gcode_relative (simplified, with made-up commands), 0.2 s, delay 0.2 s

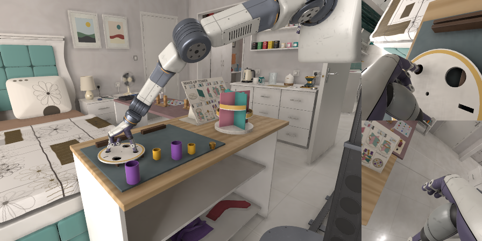R 370 -390 542, 0 0 -100, 100 0 0, 96, tips 15 -12 123, 21 106 124, 4 106 125, -13 107 122, -28 104 102. L 497 691 40, 0 0 -100, -57 -82 0, 71, tips 15 12 123, 15 -106 124, 6 -43 75, -10 -41 66, -22 -39 60. Base. Camera -324 876 403, 82 -49 -29, -51 -86 -3

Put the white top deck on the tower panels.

T2 G91 G1 X0.2 Y0.1 Z-2.4 A0.0 B0.0 C0.0 S71.8
